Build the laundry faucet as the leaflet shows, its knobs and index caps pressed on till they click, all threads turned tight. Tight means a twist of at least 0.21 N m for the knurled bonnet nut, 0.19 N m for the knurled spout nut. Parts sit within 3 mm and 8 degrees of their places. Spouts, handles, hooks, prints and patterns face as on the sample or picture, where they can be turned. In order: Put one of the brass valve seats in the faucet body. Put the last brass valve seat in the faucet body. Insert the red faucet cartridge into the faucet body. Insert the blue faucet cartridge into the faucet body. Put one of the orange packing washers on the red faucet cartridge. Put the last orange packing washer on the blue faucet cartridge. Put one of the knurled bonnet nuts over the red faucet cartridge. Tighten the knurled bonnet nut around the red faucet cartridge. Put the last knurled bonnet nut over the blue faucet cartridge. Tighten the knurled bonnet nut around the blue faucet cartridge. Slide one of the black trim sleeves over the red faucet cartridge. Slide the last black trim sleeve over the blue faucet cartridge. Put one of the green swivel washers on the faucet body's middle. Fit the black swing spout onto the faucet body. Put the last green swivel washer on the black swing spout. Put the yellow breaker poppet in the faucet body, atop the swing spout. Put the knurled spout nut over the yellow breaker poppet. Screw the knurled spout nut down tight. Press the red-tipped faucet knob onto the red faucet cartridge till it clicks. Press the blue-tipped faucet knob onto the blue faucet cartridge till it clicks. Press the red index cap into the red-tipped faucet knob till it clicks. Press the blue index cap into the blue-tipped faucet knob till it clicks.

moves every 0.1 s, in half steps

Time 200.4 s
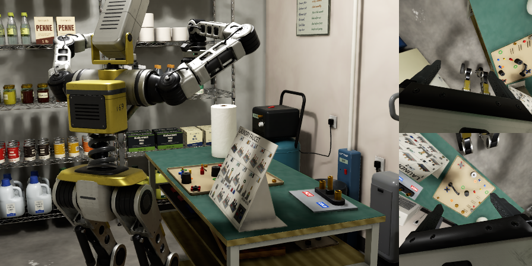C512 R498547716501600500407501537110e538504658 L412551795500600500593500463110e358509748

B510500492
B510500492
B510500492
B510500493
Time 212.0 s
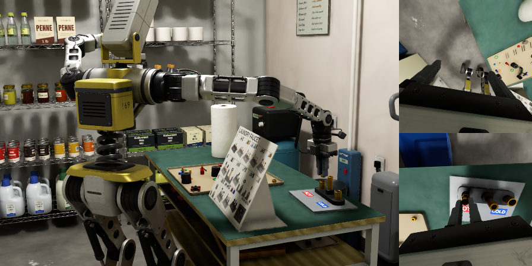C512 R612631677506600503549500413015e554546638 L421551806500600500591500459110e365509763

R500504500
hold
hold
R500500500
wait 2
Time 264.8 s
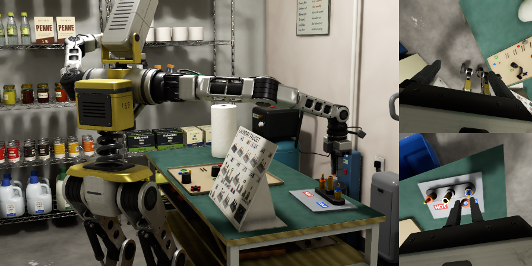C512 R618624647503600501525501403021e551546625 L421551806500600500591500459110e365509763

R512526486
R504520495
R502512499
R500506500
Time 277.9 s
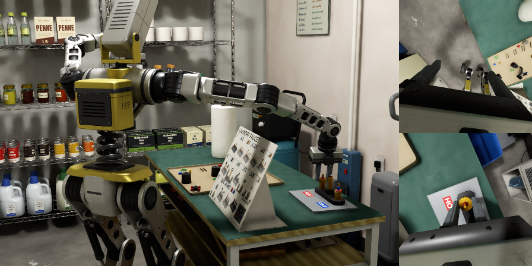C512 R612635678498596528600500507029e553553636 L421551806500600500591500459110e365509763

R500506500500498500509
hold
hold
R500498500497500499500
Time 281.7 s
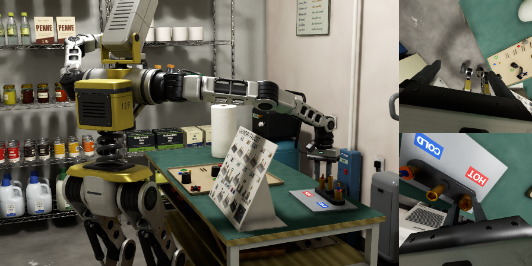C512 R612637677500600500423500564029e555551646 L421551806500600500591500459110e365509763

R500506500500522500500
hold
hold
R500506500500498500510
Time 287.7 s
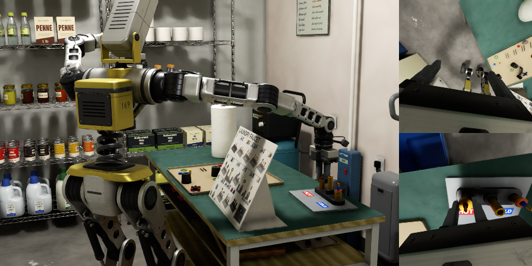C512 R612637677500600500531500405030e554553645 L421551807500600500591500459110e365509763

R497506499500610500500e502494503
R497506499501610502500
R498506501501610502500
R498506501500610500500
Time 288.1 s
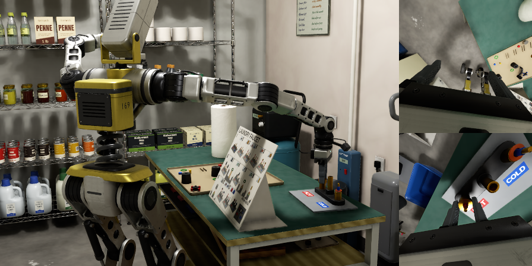C512 R612637677500600500450500414030e554552646 L421551807500600500591500459110e365509763

R498506501502610499500
R498506501502610499500
R498506501502610499500
R498506501502610499500
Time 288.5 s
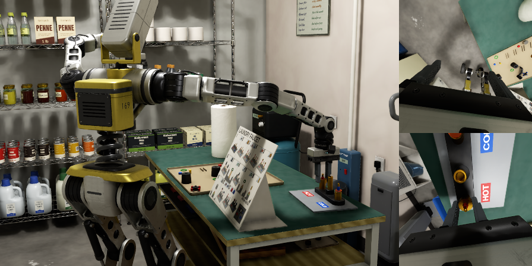C512 R612637677500600499402500480030e555552646 L421551806500600500591500459110e365509763

R498506501502610499500
R498506501502610499500
R498506501502610499500e502492503
R500506500502584499500
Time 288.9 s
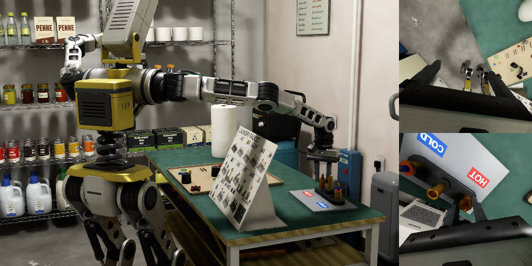C512 R612637677500600500419500559030e555551646 L421551806500600500591500459110e365509763

R500506500500540500500
hold
hold
R500506500500500500510
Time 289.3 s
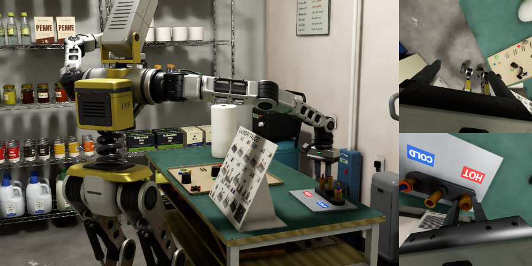C512 R612637677500600500431500573030e555551647 L421551806500600500591500459110e365509763

R500506500500500500508
hold
R500500500
R500498500500490500500
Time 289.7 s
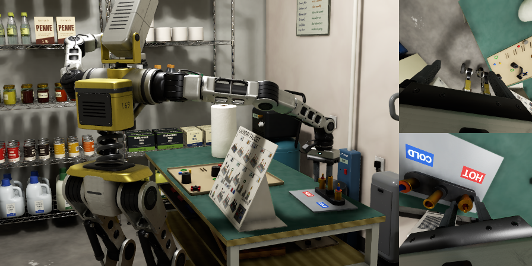C512 R612638677500600500431500573038e555551647 L421551806500600500591500459110e365509763

R500500500500452500500
R500500500500412500500
R500500500500394500500
R500498500500392500500
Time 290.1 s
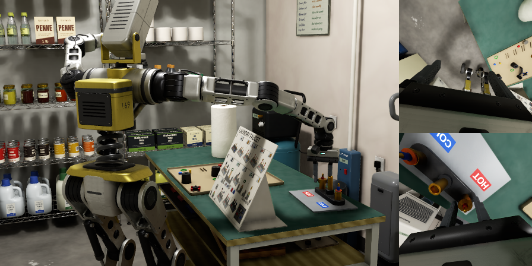C512 R612638677500600500403500525038e555552646 L421551806500600500591500459110e365509763

R500498500500390500500
R500500500499390498500
R500500500499390498500
R500500500500390500500
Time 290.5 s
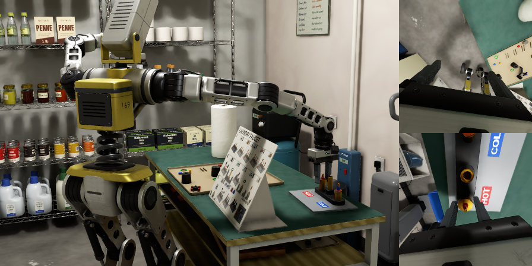C512 R612638677500600500416500445038e554552646 L421551806500600500591500459110e365509763

R500500500500390500500
R500498500500390500500
R500498500500390500500
R500500500500390500500
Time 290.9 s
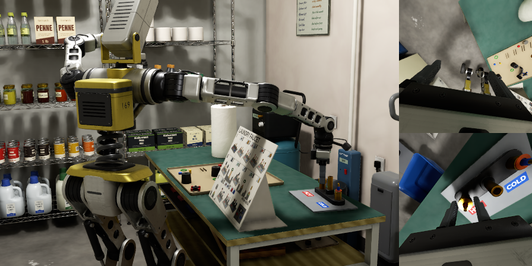C512 R612637677500600500485500401038e554553645 L421551806500600500591500459110e365509763

R500500500500390500500
R500500500500390500500
R500500500500390500500e499492503
R500500500499390498500
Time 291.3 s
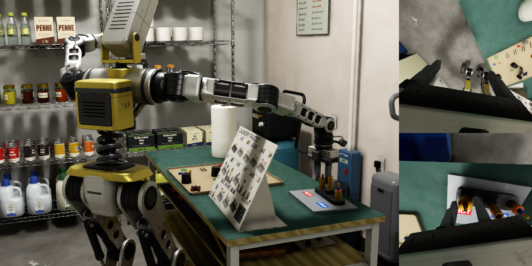C512 R612637677500600500563500422038e554553645 L421551806500600500591500459110e365509763

R501498502500390500500
R501500497500390500500
R500500500500390500500
R500500500500390500500
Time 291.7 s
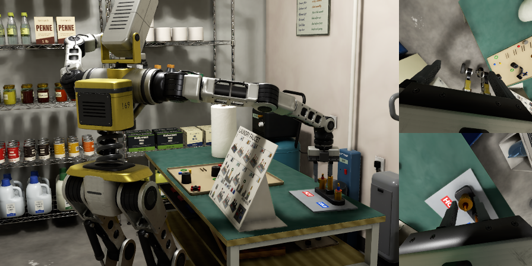C512 R612637677500600500600500495038e554553645 L421551806500600500591500459110e365509763

R500500500500390500500
R500500500500390500500
R500500500500390500500
R500500500500390500500
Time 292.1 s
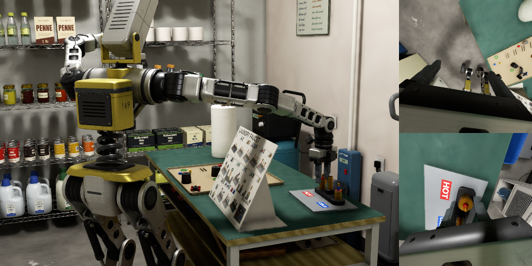C512 R612637677500600500571500571038e554554645 L421551806500600500591500459110e365509763

R500500500500390500500
R500500500500390500500
R500500500499390498500
R500500500499398498500
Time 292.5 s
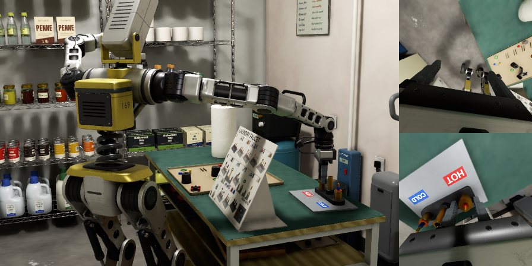C512 R612637677500600500495500600038e554554644 L421551806500600500591500459110e365509763

R500500500500436500500
hold
hold
R500500500500500500462
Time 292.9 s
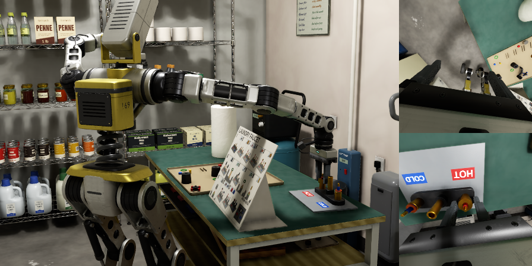C512 R612637677500600500467500594038e554554644 L421551806500600500591500459110e365509763

hold
hold
hold
R500500500500508500500
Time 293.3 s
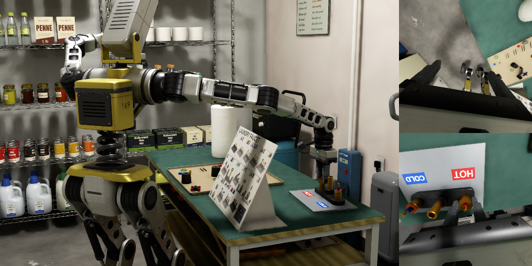C512 R612637677500600500467500594030e554554644 L421551806500600500591500459110e365509763

R500502500500548500500
R500504500500588500500
R500504500500606500500e501496506
R500506500500610500500
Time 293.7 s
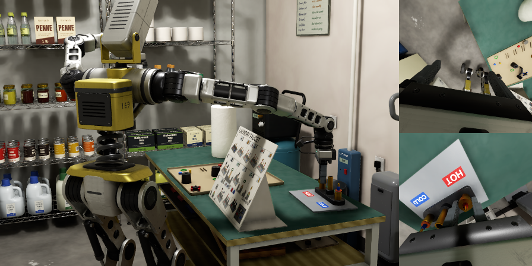C512 R612637677500600500522500598030e554554644 L421551806500600500591500459110e365509763

R500506500500610500500
R500506500500610500500
R500506500502610499500
R500506500502610499500
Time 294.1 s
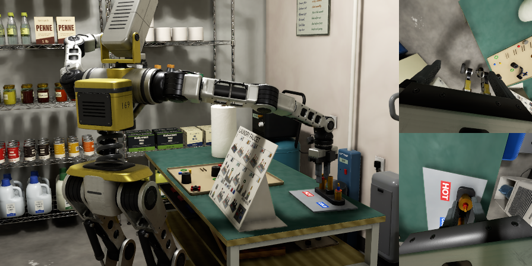C512 R612637677500600499587500549030e554554645 L421551807500600500591500459110e365509763

R500506500502610499500
R500506500502610499500
R500506500502610499500
R500506500502610499500e500492500
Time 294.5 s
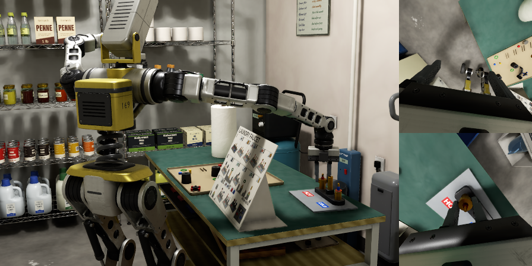C512 R612637677500600500595500468030e554554645 L421551807500600500591500459110e365509763

R499506498502610499500
R499506498500610500500
R499506498500610500500
R497506499500610500500
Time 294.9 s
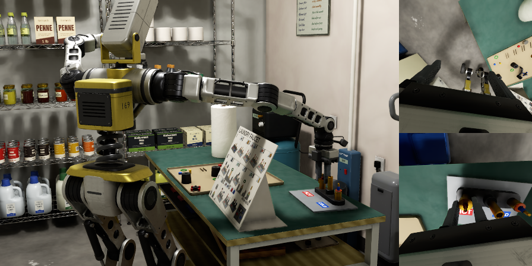C512 R612637677500600500540500408030e554553645 L421551806500600500591500459110e365509763

R497506499500610500500
R498506501500610500500
R498506501501610502500
R498506501501610502500
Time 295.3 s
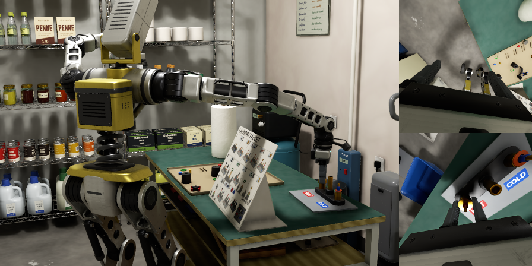C512 R612637677500600500458500409030e554553646 L421551806500600500591500459110e365509763

R498506501500610500500
R498506501502610499500
R498506501502610499500e504496502
R498506501502610499500
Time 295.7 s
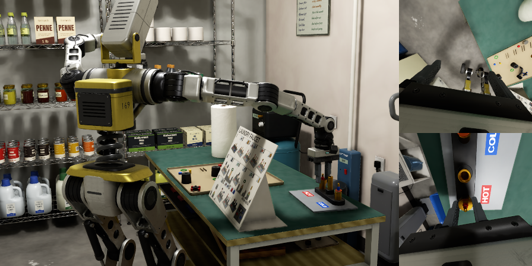C512 R612637677500600499405500470030e555552646 L421551806500600500591500459110e365509763

R498506501502610499500
R498506501502608499500
R500506500502608499500
R500506500502602499500
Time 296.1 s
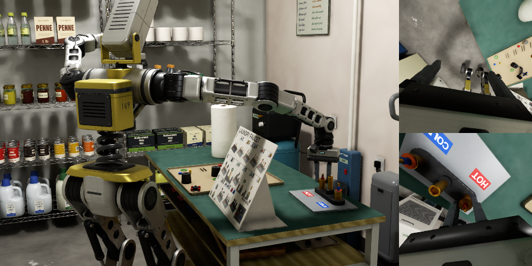C512 R612637677500600500413500550030e555552646 L421551806500600500591500459110e365509763

R500506500502564499500
R500506500500522500500
R500506500500504500500
hold
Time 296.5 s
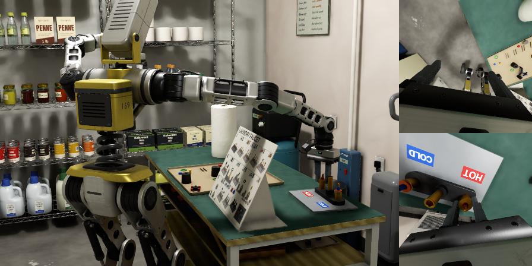C512 R612637677500600500432500573030e555552646 L421551806500600500591500459110e365509763

hold
R500506500500498500510
R500506500500498500508
hold
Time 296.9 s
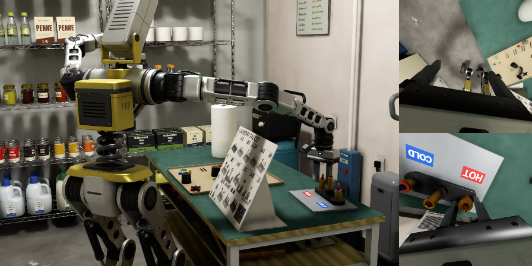C512 R612638677500600500431500573038e555552646 L421551806500600500591500459110e365509763

hold
R500500500500492500500
R500498500500454500500
R500498500500412500500
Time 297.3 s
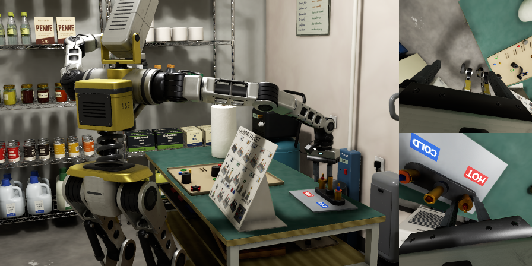C512 R612638677500600500416500554038e555552646 L421551807500600500591500459110e365509763

R500498500500394500500e498492501
R500498500500392500500
R499496503500390500500
R500498500500390500500
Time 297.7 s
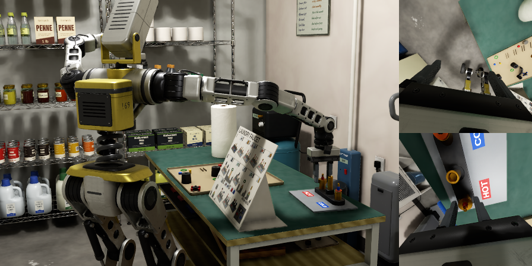C512 R612637677500600500403500474038e555552646 L421551807500600500591500459110e365509763

R499500498500390500500
R502500499499390498500
R500500500499390498500
R500500500500398500500
